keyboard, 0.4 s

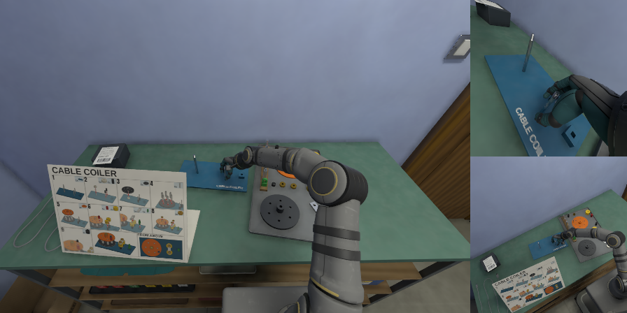R -45 621 565, -31 94 -12, -37 0 93, 32, tips 12 17 104, 18 61 106, 3 61 105. Base. Camera 675, 0 68 74, 100 0 0

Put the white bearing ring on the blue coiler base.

> r52 x2 thumb 1 1 1 index -1 -1 0
